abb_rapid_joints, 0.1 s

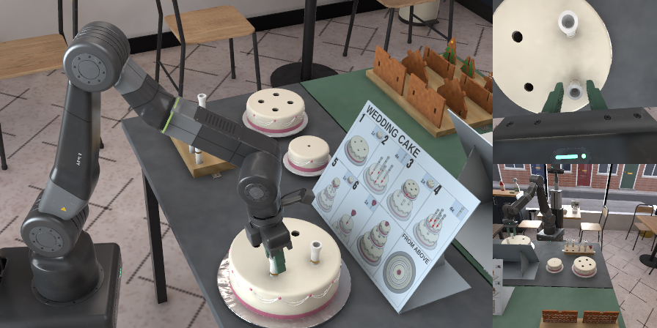R joints 11 26 89 6 56 -32, 526 -136 908, 17 5 -98, 31 -95 0, 38. Torso joints 343. Base. Camera 387 -1152 1913, 6 80 -60, 100 -7 0
MoveAbsJ [10.8,26.1,88.7,5.8,56.3,-31.9], vmax, fine, tool0;
g_MoveTo 38.3;
Set_torso [343.0];
Set_base [0.0,0.0,0.0];

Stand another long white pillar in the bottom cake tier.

MoveAbsJ [10.9,25.6,88.3,5.8,57.3,-31.8], vmax, fine, tool0;
